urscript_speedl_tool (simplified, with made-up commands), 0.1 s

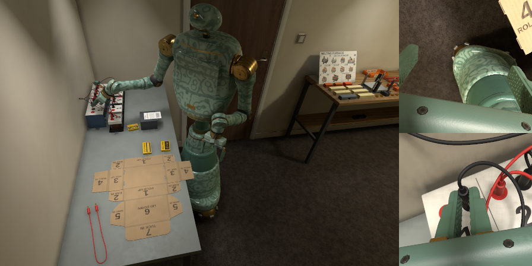R -649 886 1323, -76 65 -2, -3 -1 100, 11. L 120 915 926, -11 98 -16, -84 -1 54, 110. Base. Camera 1036, 4 64 77, 100 -6 0

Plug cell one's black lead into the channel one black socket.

right: speedl(in_tool([-0.022, 0.000, 0.020, 0.00, 0.00, 0.00]), a=5)
right: rq_move(255)
left: speedl(in_tool([0.000, 0.000, 0.000, 0.00, 0.00, 0.00]), a=5)
left: rq_move(0)
set_base([0.000, 0.000, 0.00])
